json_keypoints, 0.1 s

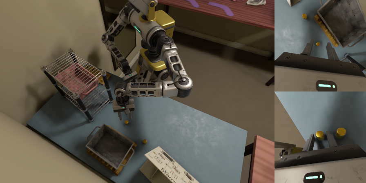R 218 161 22, -7 78 -62, 100 10 0, 40. L 411 424 184, 9 24 -96, 93 -36 0, 44. Base. Camera 505 795 986, -24 -51 -82, -89 45 -2
{"right": {"points": [227.1, 67.0, 96.0, 188.2, 158.2, 22.1, 248.2, 164.0, 22.2]}, "left": {"points": [399.7, 394.6, 299.4, 441.0, 412.2, 183.6, 381.2, 435.6, 183.6]}, "base": [0.0, 0.0, 0.000]}

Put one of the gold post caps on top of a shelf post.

{"right": {"points": [228.1, 67.0, 96.1, 208.2, 160.0, 22.2, 228.4, 162.2, 22.3]}}
